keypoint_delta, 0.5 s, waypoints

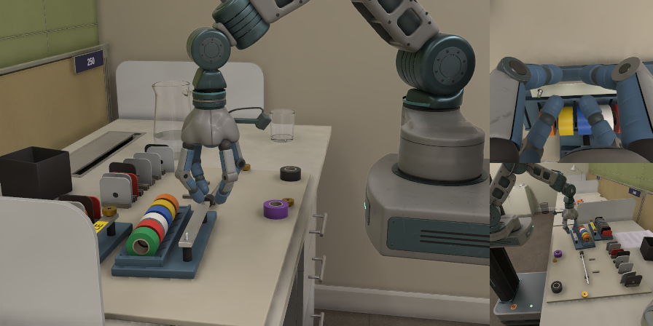R -65 369 1056, 0 100 0, -81 0 -59, 35, tips 0 -27 158, 27 0 158, 0 27 158, -27 0 157. Base. Camera 480, 0 29 96, 100 1 0

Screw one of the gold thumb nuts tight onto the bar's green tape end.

R628505648508499488494500513t500500500i500500500m500500500r500500500 B500500500
